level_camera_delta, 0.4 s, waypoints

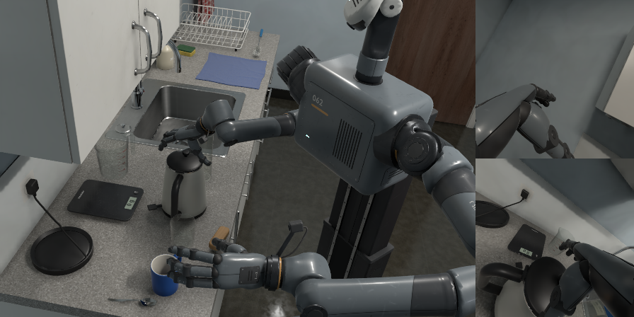R -94 948 1251, 0 100 1, -89 0 45, 96, tips 17 -36 107, 32 130 106, 6 131 107, -21 131 104. L -23 705 643, -76 27 60, 65 35 67, 96, tips 17 13 122, 29 -106 123, 6 -107 125, -18 -107 121. Camera 1162, 5 60 80, 100 -8 0

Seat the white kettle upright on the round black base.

R496516499t500500500i500501500r500500500 L500500500
